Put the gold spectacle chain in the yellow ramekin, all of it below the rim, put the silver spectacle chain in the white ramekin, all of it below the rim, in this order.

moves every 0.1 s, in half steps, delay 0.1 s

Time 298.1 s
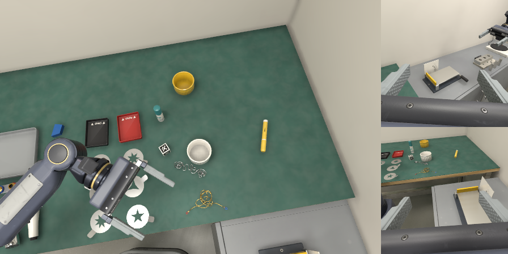C567 R536660156497536593600496505110e466610091 L476639259586518452451502413110e376637229

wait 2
L506498500499500498500
L516494502499498496500
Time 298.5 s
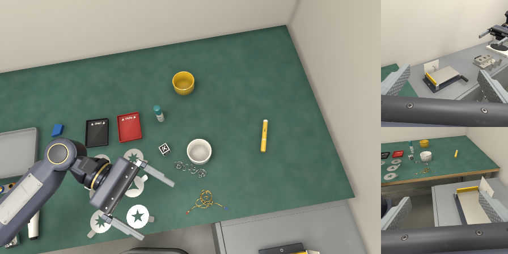C567 R536660156497536593600496505110e466610091 L476639260586518452451502413110e376637229

L527492504498496494500
L538490505497494493500
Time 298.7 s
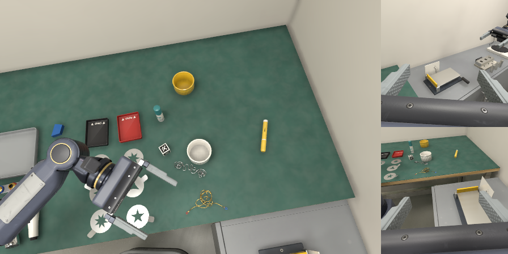C567 R536660157497536593600496504110e466610091 L478638260586516452451502413110e376636230

L550488507495492491500e512496525
L559486509493492492500e512496532
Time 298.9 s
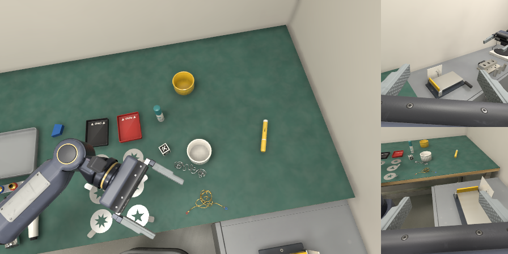C567 R536660157497536593600496504110e466610091 L483637261588513454453503412110e377636231

L568488510492490490500
L575488510492486490500
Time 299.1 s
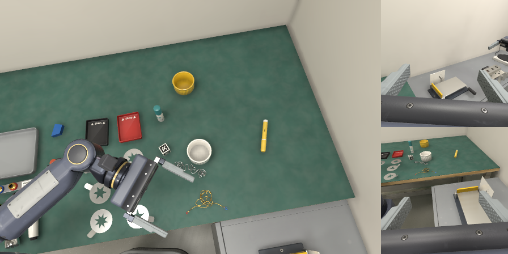C567 R536660157497536593600496504110e466610091 L490636262590509456456501410110e378635234

L578490508490484491500e524490534
L584494506489482494500e526490539
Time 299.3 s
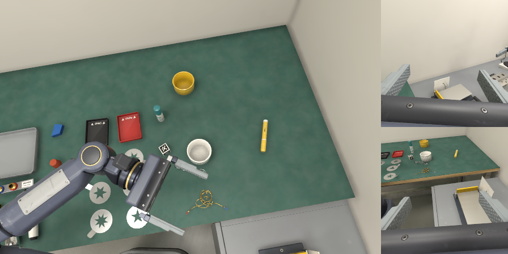C567 R536660157497536593600496504110e466610091 L498635263592505461461500408110e381634238

L588502507486480497500e531488542
L589510504485478499500e537486539
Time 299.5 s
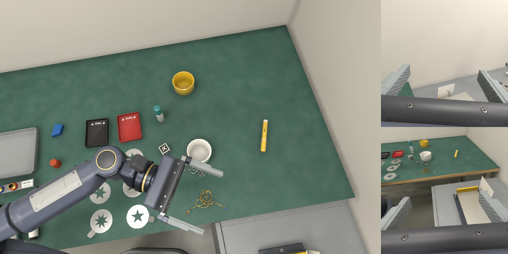C567 R536660157497536593600496504110e466610091 L507634263594502466467496406110e384633242

L588522500486476503500e540486538
L587534497487474510500e544486537
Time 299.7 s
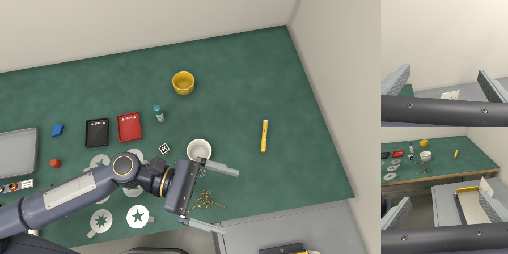C567 R536660157497536593600496504110e466610091 L517636264596500474474491404110e388631247

R497498499 L581546492489474515500e546484536
L572558487490472519500
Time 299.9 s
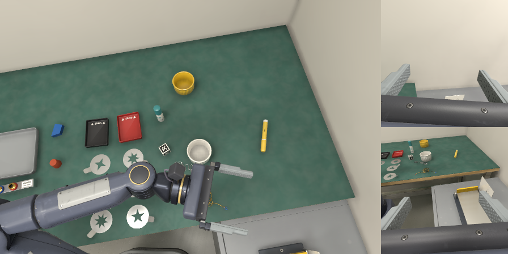C567 R536660157497536593600496504110e466610091 L526640263598503482483485403110e393630251

L562572482492472524500
L547582482494472530500
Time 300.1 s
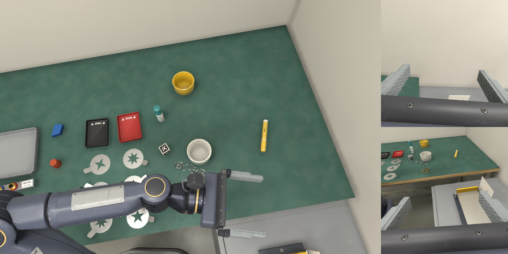C567 R536660157497536593600496504110e466610091 L534646262599510492494481402110e398628255

L529584487498470533500e549482515
L507578497500468532500e537492518
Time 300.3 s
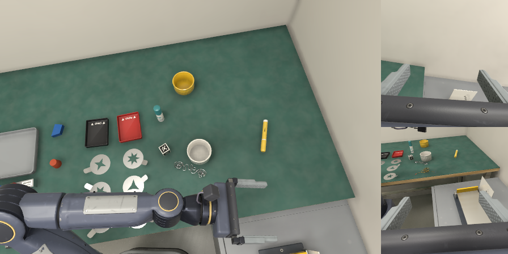C567 R536660157497536593600496504110e466610091 L538655260598521502506480402110e403626258

L486570514499466530500e523506526
L470560533497464527500e508518531
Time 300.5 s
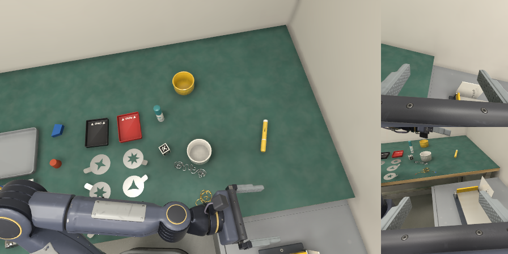C567 R536660157497536593600496504110e466610091 L539663260594532513520481404110e407626259

L455552545494464524500e497532537
L448550548492466524500e492542542
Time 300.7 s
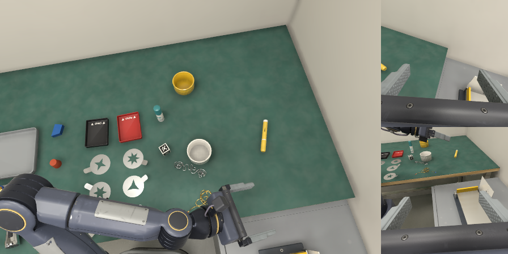C567 R536660157497536593600496504110e466610091 L535670265588541524534482408110e409628263

L443550546489468526500e493548543
L441554536489472528500e495550543
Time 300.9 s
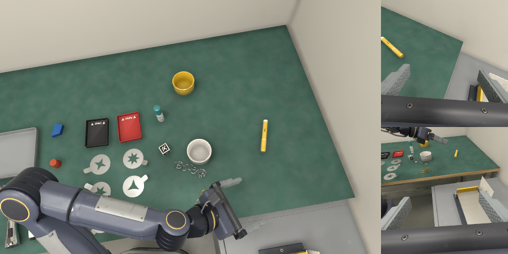C567 R536660157497536593600496504110e466610091 L528676271579552534549483414110e407635269

L439558526488476530500e499548541
L442558516488480530500e504546539
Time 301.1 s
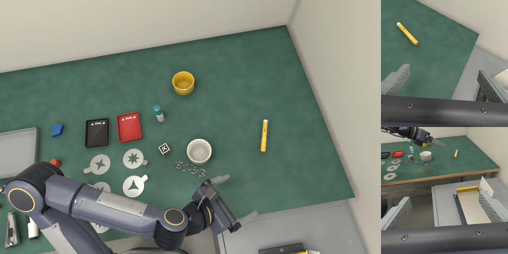C567 R536660157497536593600496504110e466610091 L524681273572558538556484418110e407638272

L443556509490484530500e507544536
L448550503492488529500e508540531
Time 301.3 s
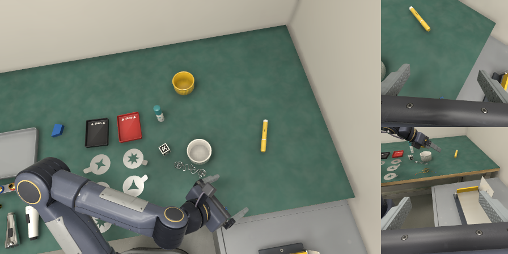C567 R536660157497536593600496504110e466610091 L518687275562567539562487423110e407643276

L450546498491490527500e511536528
L457538495492494524500e511530524
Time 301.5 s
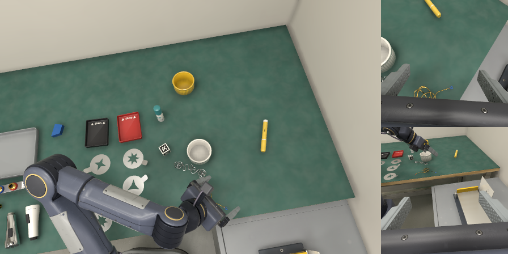C567 R536660157497536593600496504110e466610091 L513692275554574540566492426110e408647279

L462532495493496522500e510526520
L468524495495496519500e510522515
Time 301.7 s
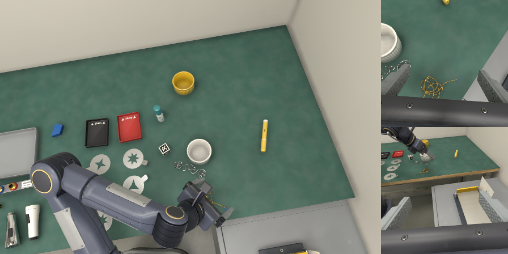C567 R536660157497536593600496504110e466610091 L507697275545581538569496427110e409652283

L474518495495498515500e509518512
L483512494497498510500e505512509
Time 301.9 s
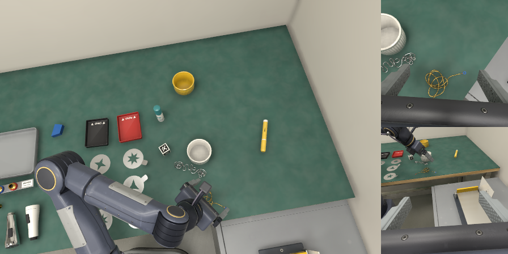C567 R536660157497536593600496504110e466610091 L505699274541583537569498428110e410653284

L488506496e505504502
L495502498499500503500
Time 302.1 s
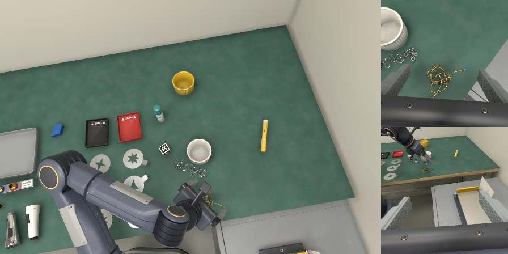C567 R536660157497536593600496504110e466610091 L504700274538585537570500428110e410655285

hold
L499498498500500500500
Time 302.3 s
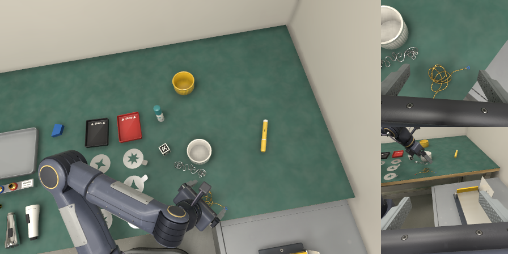C567 R536660157497536593600496504110e466610091 L504701274538585536570500428110e410655285

hold
L497500499502500499460
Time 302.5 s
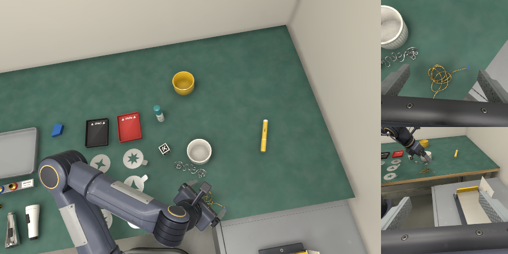C567 R536660157497536593600496504110e466610091 L504701274538585536570500428110e411655285

L498512501500500500460
L497526503500500500460
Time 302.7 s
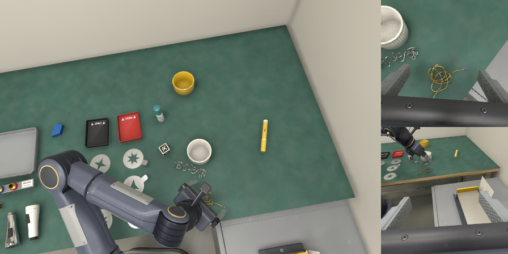C567 R536660157497536593600496504110e466610091 L504701274538585537570500428110e411655285

L498542505e498516507
L498554505500500500462e500522511
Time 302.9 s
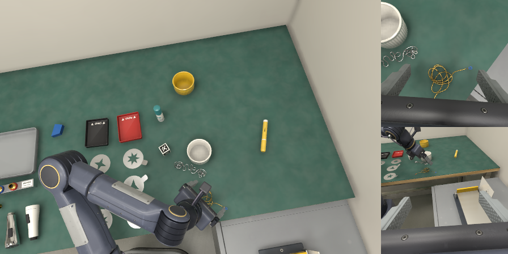C567 R536660157497536593600496504110e466610091 L504704274537585537570500428100e410655285

L499558503e502524512
L498554501
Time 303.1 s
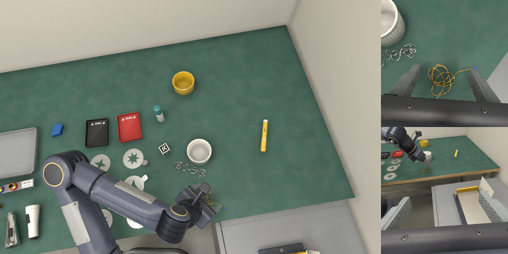C567 R536660157497536593600496504110e466610091 L504712275537585536570500428070e411659286

L498544501
L498536501
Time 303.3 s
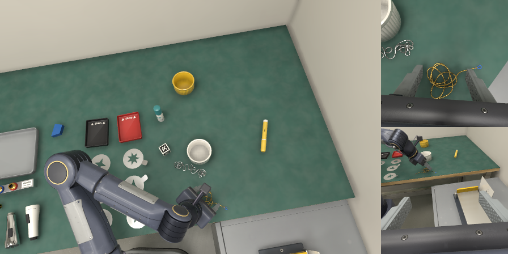C567 R536660157497536593600496504110e466610091 L504716275537585537570500428070e411660287

L497524499
L497516499
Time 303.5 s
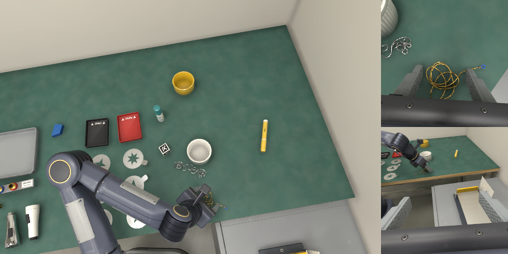C567 R536660157497536593600496505110e466610091 L504719275538585537570500428069e411661287

L497518499
hold
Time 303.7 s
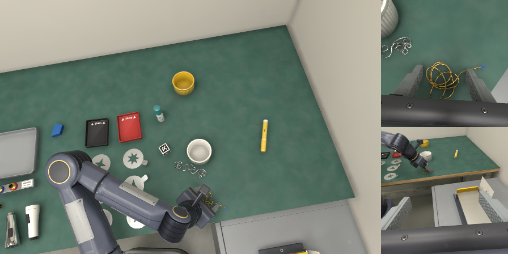C567 R536660156497536593600496504110e466610091 L504719275538584537570500428069e411661287

hold
L497512499497500503460
L497506499497500503460e501508504
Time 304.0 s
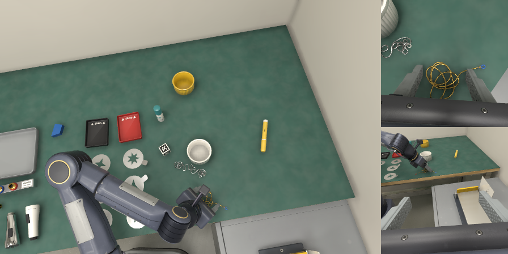C567 R536660156497536593600496504110e466610091 L504719275539584538570500428069e411661287

L497504499499500503460
L497504499498500501460
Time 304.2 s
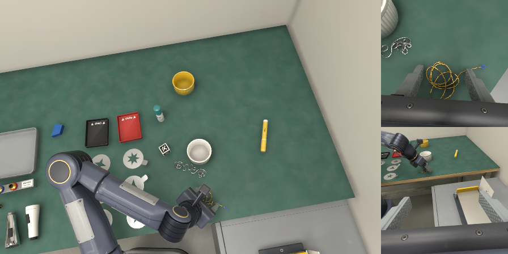C567 R536660157497536593600496504110e466610091 L503719275538585537570500428060e411661287

L497504499498500501460
L496504501498500501462
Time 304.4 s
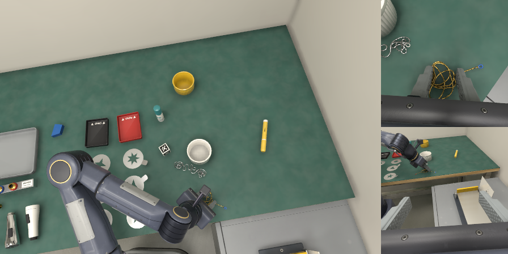C567 R536660156497536593600496504110e466610091 L504719275538585537570500428031e412661288

hold
R499498498 L501504502500500500500
